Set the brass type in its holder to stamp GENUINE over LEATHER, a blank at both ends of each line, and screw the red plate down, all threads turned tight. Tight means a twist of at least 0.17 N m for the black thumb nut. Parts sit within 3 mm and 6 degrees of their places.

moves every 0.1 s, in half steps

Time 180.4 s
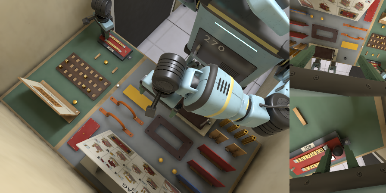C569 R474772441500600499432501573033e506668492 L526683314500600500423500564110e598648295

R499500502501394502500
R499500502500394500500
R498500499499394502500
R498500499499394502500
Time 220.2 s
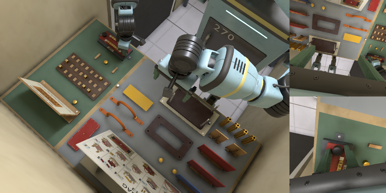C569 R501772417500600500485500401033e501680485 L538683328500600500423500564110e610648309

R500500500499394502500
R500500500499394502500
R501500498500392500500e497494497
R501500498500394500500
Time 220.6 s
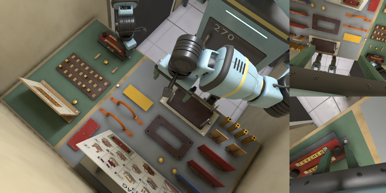C569 R501772417500600500562500421033e500679485 L538683328500600500423500564110e610648309

R501500498499402502500
R502500501499438502500
R500498500500478500500
hold
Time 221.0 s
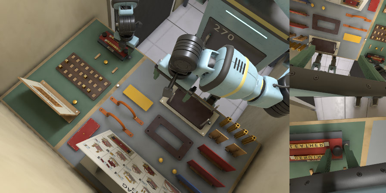C569 R501772417500600500586500450033e500679485 L538683328500600500423500564110e610648309

R498500499500500500467
hold
hold
hold
R500500500500508500500
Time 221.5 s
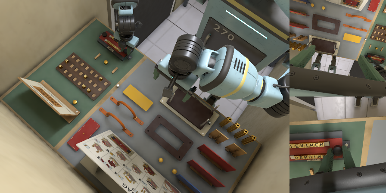C569 R501772417500600500587500450024e500679485 L538683328500600500423500564110e610648309

R500500500500546500500
R500500500500586500500
R500500500501602498500
R500500500501606498500
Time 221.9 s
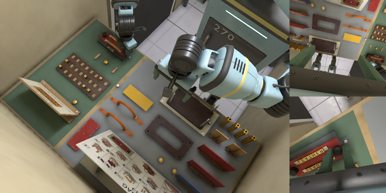C569 R501772417500600500548500412024e500680485 L538683328500600500423500564110e610648309

R500500500501608498500
R500500500501608498500
R500500500499606498500
R500500500500606500500e498494499
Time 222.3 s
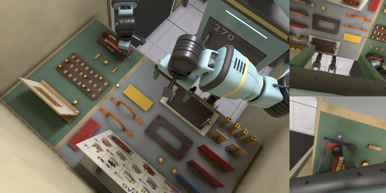C569 R501772417500600500469500405024e501680485 L538683328500600500423500564110e610648309

R500500500500606500500
R500500500501606498500
R500500500501606498500
R500500500499608498500
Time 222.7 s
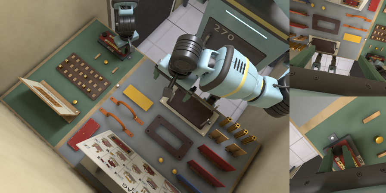C569 R501772417500600500410500457024e500680485 L538683328500600500423500564110e610648309

R500500500499606498500
R500500500501606498500
R500500500501606498500
R500500500501608498500
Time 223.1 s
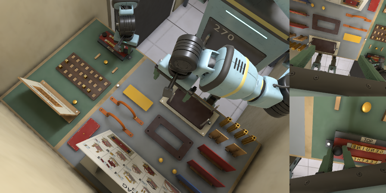C569 R501772417499600500407499536024e501680485 L538683328500600500423500564110e610648309

R500500500499608498500
R500500500499608498500
R500500500499606498500e499494498
R500500500499606498500
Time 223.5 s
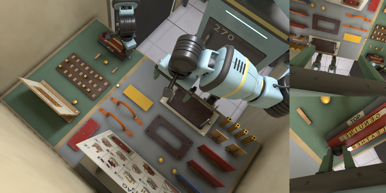C569 R501772417499600501462499592024e501680485 L538683328500600500423500564110e610648309

R500500500499608498500
R500500500499606498500
R500500500498606499500
R500500500498600499500
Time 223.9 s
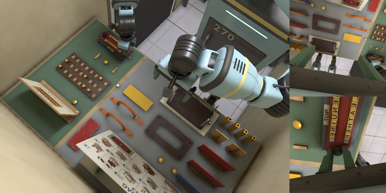C569 R501772417500600500541500591024e501680485 L538683328500600500423500564110e610648309

R500500500498562499500
hold
R500500500500504500500
hold
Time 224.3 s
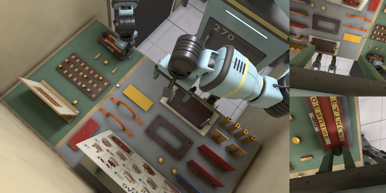C569 R501772417500600500565500576024e501680485 L538683328500600500423500564110e610648309

hold
R500500500500498500510
R500500500500498500509
hold
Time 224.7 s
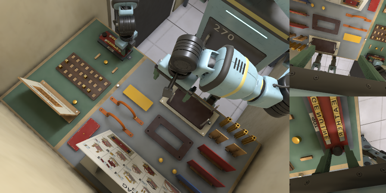C569 R501772417500600500565500576033e501680485 L538683328500600500423500564110e610648309

hold
R500500500500494500500
R500500500500456500500
R500500500499414502500
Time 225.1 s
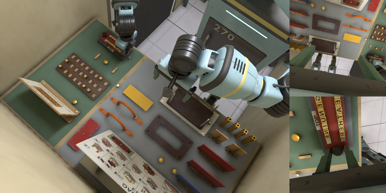C569 R501772417500600500553500585033e501680485 L538683328500600500423500564110e610648309

R499500502499396502500
R501500502500394500500
R500500500500394500500
R500500500499392502500
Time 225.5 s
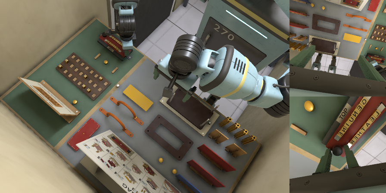C569 R501772417500600500476500597033e501680485 L538683328500600500423500564110e610648309

R500500500499394502500e499494498
R500500500500394500500
R498498499500394500500
R499502502502392501500
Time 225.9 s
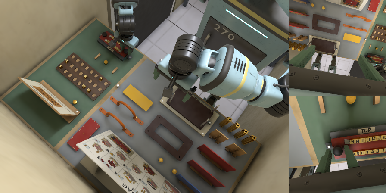C569 R501772418500600500413500549033e501680485 L538683328500600500423500564110e610648309

R498500499499392502500
R498500499499394502500
R500500500499394502500
R500500500500394500500
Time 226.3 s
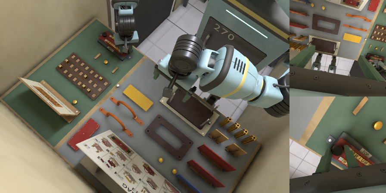C569 R501772417500600500405500470033e501680485 L538683328500600500423500564110e610648309

R500500500500394500500
R498500499499394502500
R499498498499394502500e497494497
R501498498499394502500
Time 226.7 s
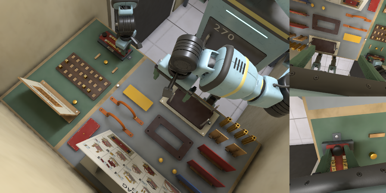C569 R501772417500600500456500410033e500679485 L538683328500600500423500564110e610648309

R501500498499394502500
R500500500500394500500
R500500500500392500500
R500500500499392502500
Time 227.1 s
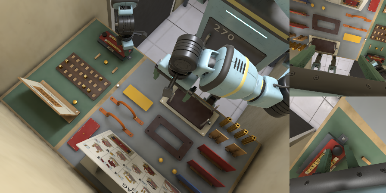C569 R501772417500600500535500406033e500679485 L538683328500600500423500564110e610648309

R500500500499394502500
R500500500499400502500
R502500501500438500500
hold
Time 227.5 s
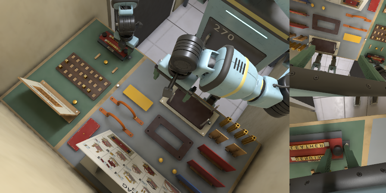C569 R501772417500600500586500448033e500680485 L538683328500600500423500564110e610648309

R500500500500498500500
R500500500500500500467
hold
hold
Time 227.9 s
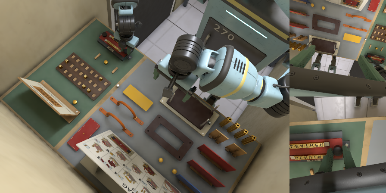C569 R501772417500600500586500450023e500680485 L538683328500600500423500564110e610648309

hold
R500500500500508500500
R500500500500546500500
R500500500500586500500
